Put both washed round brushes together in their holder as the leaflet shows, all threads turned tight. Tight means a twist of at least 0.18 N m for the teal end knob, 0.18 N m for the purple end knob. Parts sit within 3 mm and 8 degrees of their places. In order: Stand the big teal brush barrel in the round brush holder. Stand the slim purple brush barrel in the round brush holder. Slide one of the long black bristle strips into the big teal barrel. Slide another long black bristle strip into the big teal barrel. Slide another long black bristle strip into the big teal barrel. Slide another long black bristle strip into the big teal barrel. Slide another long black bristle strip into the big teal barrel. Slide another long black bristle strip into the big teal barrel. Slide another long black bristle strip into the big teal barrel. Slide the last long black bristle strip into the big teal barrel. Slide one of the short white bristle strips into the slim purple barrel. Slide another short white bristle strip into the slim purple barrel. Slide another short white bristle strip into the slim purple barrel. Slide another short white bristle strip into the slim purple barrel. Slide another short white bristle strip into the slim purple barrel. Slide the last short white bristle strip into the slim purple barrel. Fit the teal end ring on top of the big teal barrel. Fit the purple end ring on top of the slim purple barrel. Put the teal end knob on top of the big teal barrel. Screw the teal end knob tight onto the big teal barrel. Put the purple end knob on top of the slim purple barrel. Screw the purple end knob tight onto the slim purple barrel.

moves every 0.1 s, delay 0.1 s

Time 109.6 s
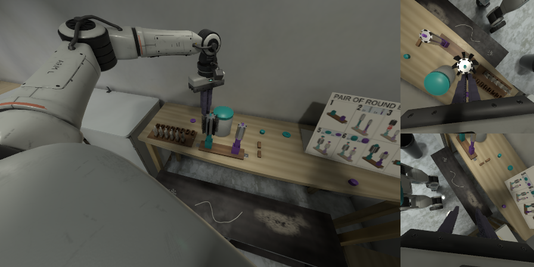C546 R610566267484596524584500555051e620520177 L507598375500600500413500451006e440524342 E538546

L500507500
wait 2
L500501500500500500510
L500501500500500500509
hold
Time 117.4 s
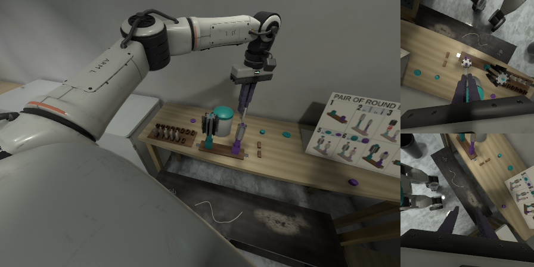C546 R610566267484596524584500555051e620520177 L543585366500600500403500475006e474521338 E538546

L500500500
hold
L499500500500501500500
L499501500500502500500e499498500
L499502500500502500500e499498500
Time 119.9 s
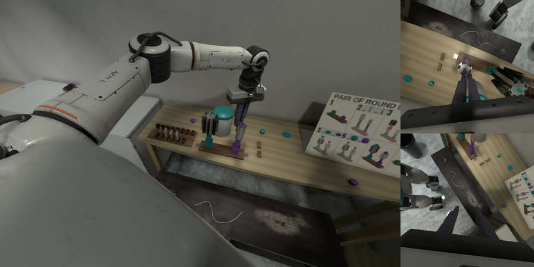C546 R610566267484596524584500555051e620520177 L543604367500600500402500478006e473529340 E538546

L500501500500501500510
L500501500500501500509
L500501500500500500500
hold
hold
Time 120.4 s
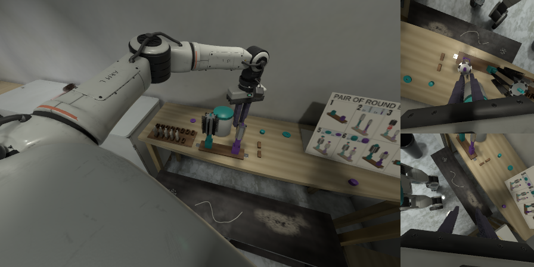C546 R610566267484596524584500555051e620520177 L543605367500600500402500479015e473529340 E538546

L500499500
L500493500
L500483500
L498471500500498500500
L495462501500496500500
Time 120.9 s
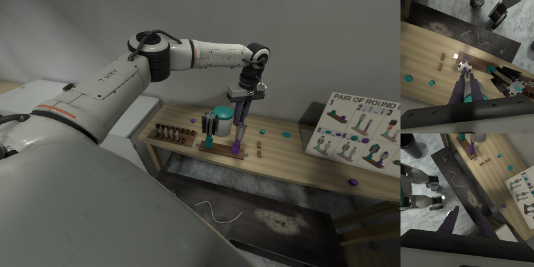C546 R610566267484596524584500555051e620520177 L543600367500600500402500479015e472526340 E538546

L483466502500486500500
L466480504500471500500
L454492506500460500503e455488505
L450497507499457500500e453492503
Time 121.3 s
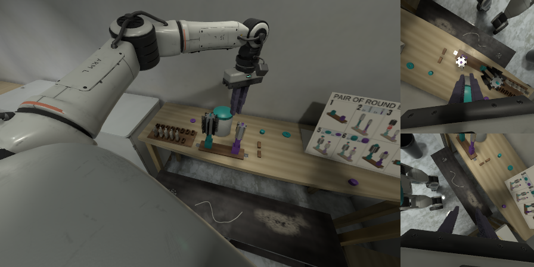C546 R610566267484596524584500555051e620520177 L532588368500600501414501450015e459520341 E538546

L450497506499457500505
L450497506499457500500
L451499506499457501500
L452502506499457501500
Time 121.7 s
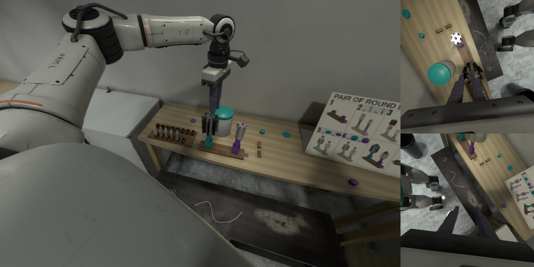C546 R610566267484596524584500555051e620520177 L510586371501600500462501407020e439519341 E538546

L455508506500457501500
L459517505500457500500e466506492
L464526505500457500500
L466534504500457501500
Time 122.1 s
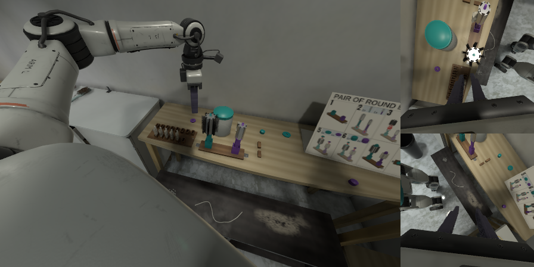C546 R610566267484596524584500555051e620520177 L491592373501600500527500404020e423523337 E538546

L467538504500458501500
L468539504500458500500
L471539504500459500500
L474540503500462500500
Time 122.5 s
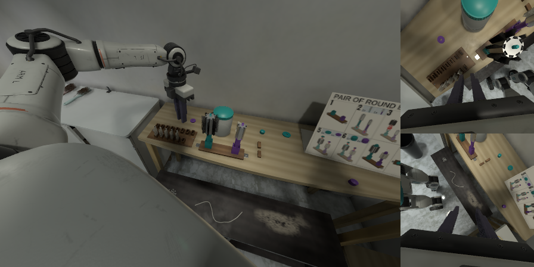C546 R610566267484596524584500555051e620520177 L477609375500600500579500439020e414530334 E538546

L481536503500471500500
L490529501500483500500
L497518501501492500500e502500501
L500507500e502498501
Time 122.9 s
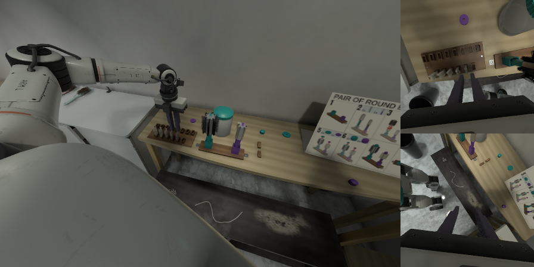C546 R610566267484596524584500555051e620521177 L470623376500600500596500472020e413533334 E538546

hold
L500500500500500500500
hold
L500503500
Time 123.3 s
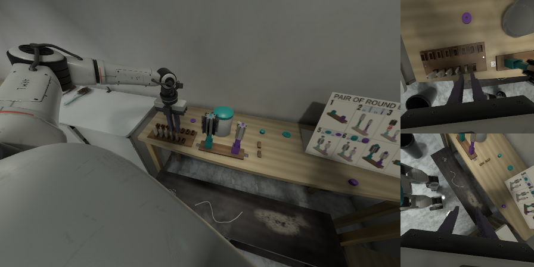C546 R610566267484596524584500555051e620520177 L470624376500600500596500473020e413532334 E538546

L500510500
L500515500
L499517500
L500515501
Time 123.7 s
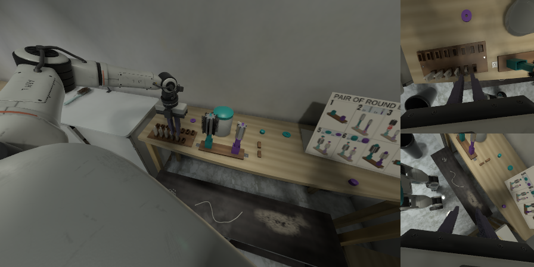C546 R610566267484596524584500555051e620520177 L470629376500600500596500473020e414534335 E538546

L500513500
L500509500
L500504500
L500501500
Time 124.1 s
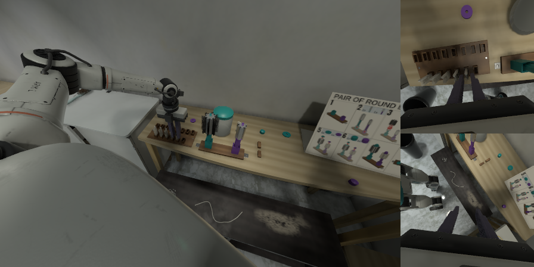C546 R610566267484596524584500555051e620520177 L470633376500600500596500473020e415535335 E538546

hold
L500500500500500500480
hold
hold
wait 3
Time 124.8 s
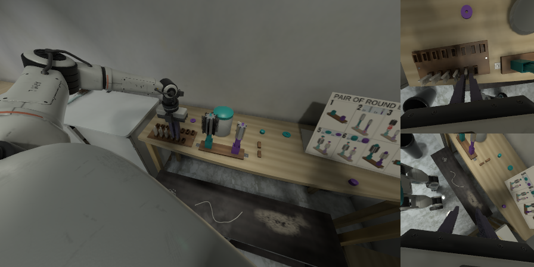C546 R610566267484596524584500555051e620520177 L470633376500600500596500473006e415535335 E538546

hold
hold
L500489500
L500476500500501500500
L502462500500504500500
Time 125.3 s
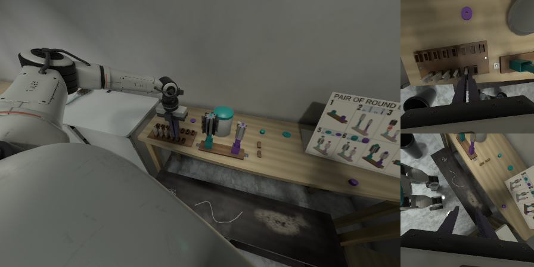C546 R610566267484596524584500555051e620520177 L470628376500600501596500472006e414534334 E538546

L505455499499510500500
L512454498499523500500
L518457497500535501500e510485504
L521459497500541501500e513484505
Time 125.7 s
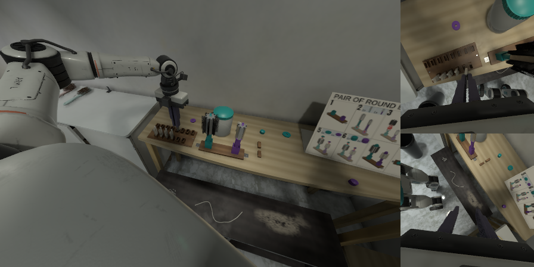C546 R610566267484596524584500555051e620520177 L475609375500600500582500443006e413529334 E538546

L522461497500542500500e514485505
L522462497499543500500
L522462497500543500500
L522463497500543500500
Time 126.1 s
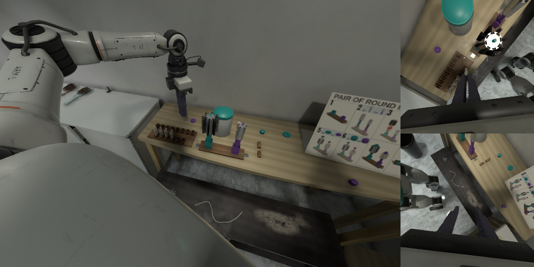C546 R610566267484596524584500555051e620520177 L485592374500600500531500405006e420523336 E538546

L522464497500543500500
L525469496500543500500
L529475496500542500500e526486505
L533483496500542501500e530487505
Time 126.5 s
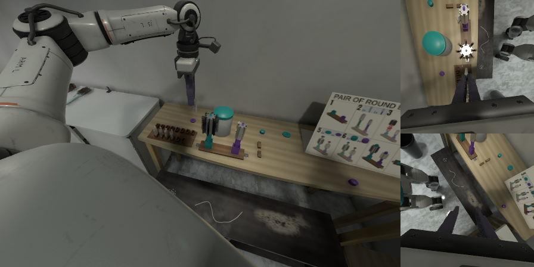C546 R610566267484596524584500555051e620520177 L496578372500600500467500406006e429518338 E538546

L537490495500543500500e533492506
L540498494500543500500e534496505
L543501494500543500500
L544502494500543499500
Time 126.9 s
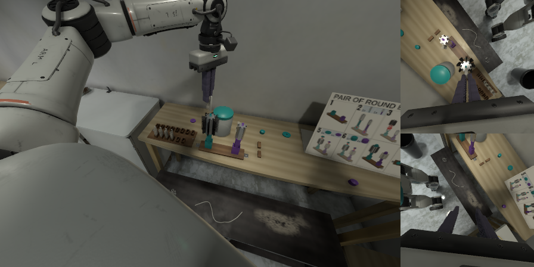C546 R610566267484596524584500555051e620520177 L513576370499600500416499445006e445515340 E538546

L544502494500543499500
L543502494501543499500
L543502493501542499500
L544502494501542500500
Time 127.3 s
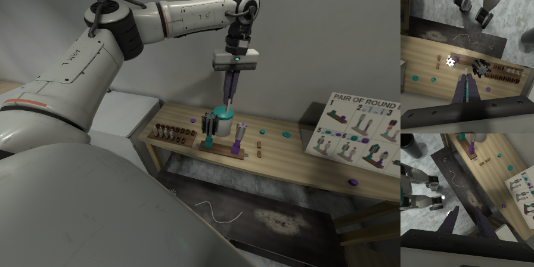C546 R610566267484596524584500555051e620520177 L532577367500600500400500507006e463517340 E538546

L543503494501543500500
L539508494500541500500
L533513496500536499500
L520518498501524499500
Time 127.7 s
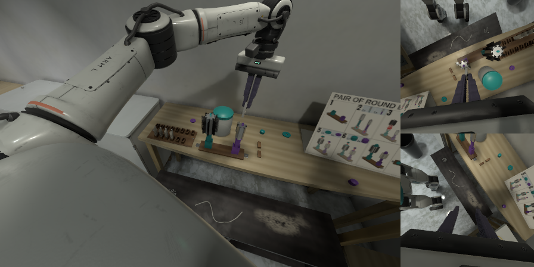C546 R610566267484596524584500555051e620520177 L549580364499600499422500562006e481520335 E538546

L507519500501513499500
L501513500500506499500
hold
hold
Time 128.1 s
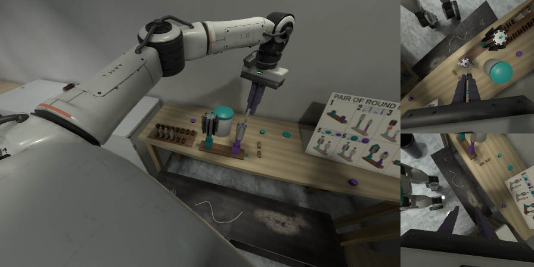C546 R610566267484596524584500555051e620520177 L551585364500600500430500572006e482523336 E538546

hold
L500500500
L500503500
L500505500
L500505500500501501500
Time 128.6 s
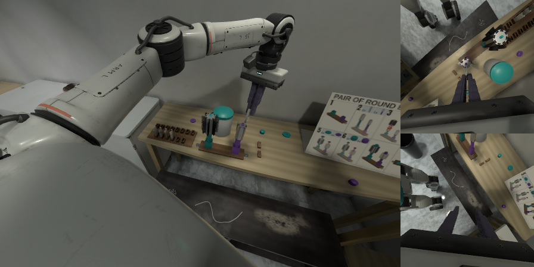C546 R610566267484596524584500555051e620520177 L551586364500600500430500572006e482524336 E538546

L500504500
L500505500
L500504500
hold
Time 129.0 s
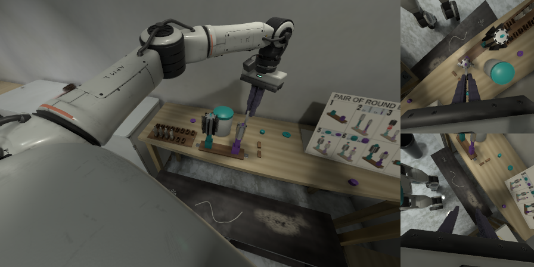C546 R610566267484596524584500555051e620520177 L551588364500600500431500572006e482525336 E538546

hold
L500508500
L500517500
L499524500e497507502
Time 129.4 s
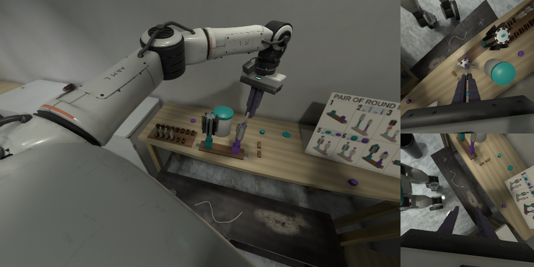C546 R610566267484596524584500555051e620520177 L551592364499600500431500572006e482526336 E538546

L499526500
L500522500
L501517500
L500513500
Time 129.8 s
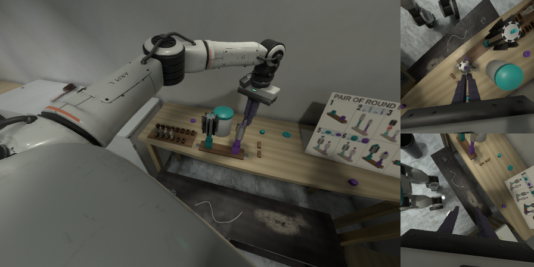C546 R610566267484596524584500555051e620520177 L551602364499600500431500572006e482530337 E538546

L500510500
L500505500
hold
hold
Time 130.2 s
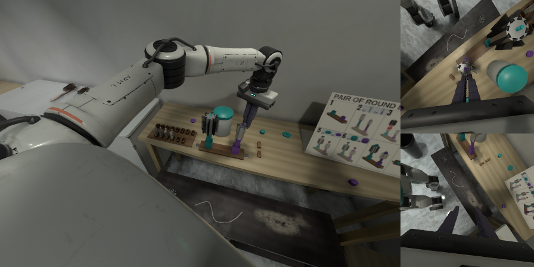C546 R610566267484596524584500555051e620520177 L551604364500600500431500572006e482531337 E538546

L500500500
L500500500500500500510
L500500500500500500509
hold
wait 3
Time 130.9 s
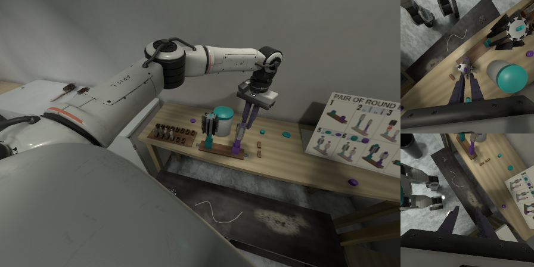C546 R610566267484596524584500555051e620520177 L551604364500600500431500572015e482531337 E538546

L500498500
L500489500
L500477500
L497466501500497500500
L491462501500491500500
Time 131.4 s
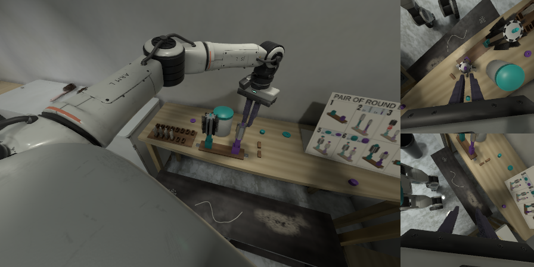C546 R610566267484596524584500555051e620520177 L551597364500600500430500572015e481527337 E538546

L478473503500478500500
L465488506500465500503
L458496507500458500500
L458498506500457500500
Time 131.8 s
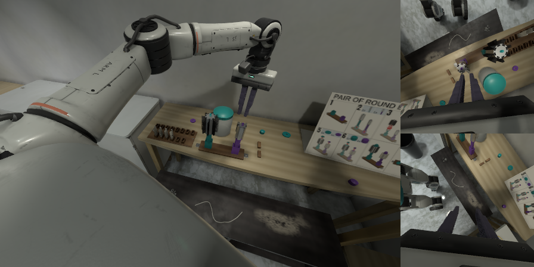C546 R610566267484596524584500555051e620520177 L540588366500600501408500540015e467522340 E538546

L459498506499457500500e461492504
L459498506499456500500e462494502
L458498507499456500500e463497501
L458498507499457500500
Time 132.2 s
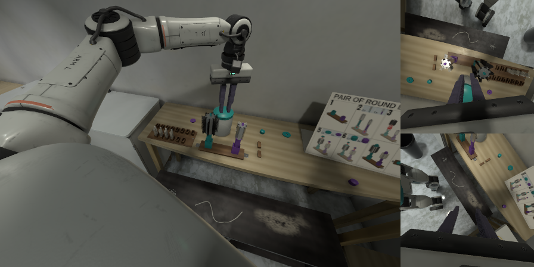C546 R610566267484596524584500555051e620520177 L522587369500600500403501475018e449520342 E538546

L459498506499457501500
L459499506500457501503
L460502506500457501500
L461506506500457500500
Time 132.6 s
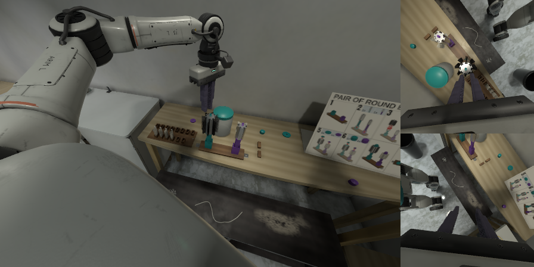C546 R610566267484596524584500555051e620521177 L504586372500600501439501421018e433521340 E538546

L464514506500457500500
L466520505499457500500e475506493
L468525504499457500500
L469527505500457500500
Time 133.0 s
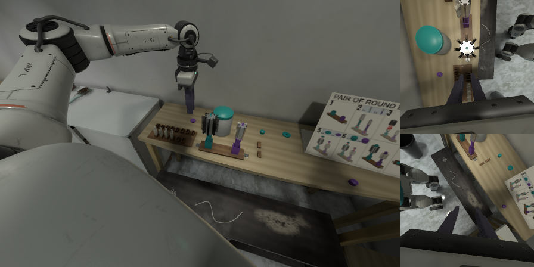C546 R610566267484596524584500555051e620521177 L488593374500600500500500400021e421524337 E538546

L469528505500457501500
L470528505500457501500
L470528505500457500500
L470529504500458500500
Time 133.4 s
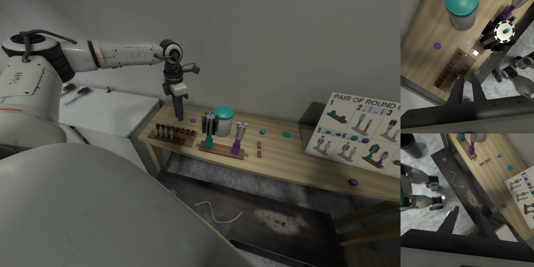C546 R610566267484596524584500555051e620521177 L475605376500600500561500420021e412530333 E538546

L472531504500460500500
L477532504500464500500
L486529503501475500500e497503498
L494523501501487500500e501501501
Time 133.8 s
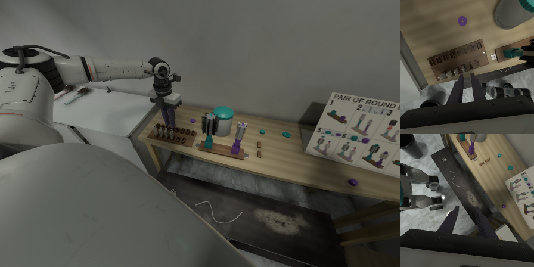C546 R610566267484596524584500555051e620521177 L463619378500600499594500466021e408534331 E538546

L499511500500495500500
L500504500
hold
hold
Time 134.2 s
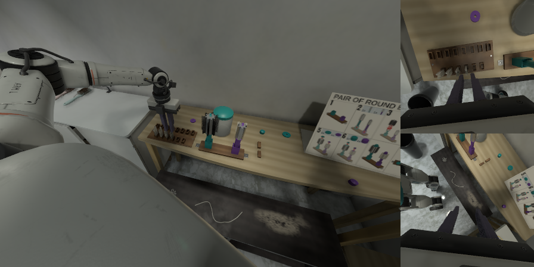C546 R610566267484596524584500555051e620521177 L463624378500600499596500473021e408534331 E538546

L500506500
L500513500
L500516500
L500516500501500500500
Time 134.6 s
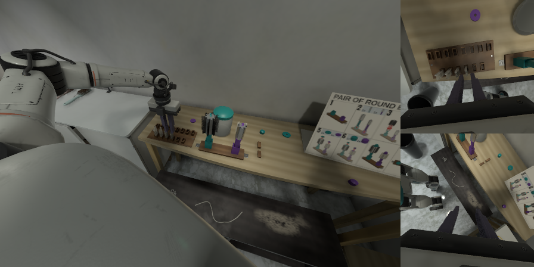C546 R610566267484596524584500555051e620521177 L463628378500600500596500473021e409535332 E538546

L499515500
L499512500
L500506501
L500502500
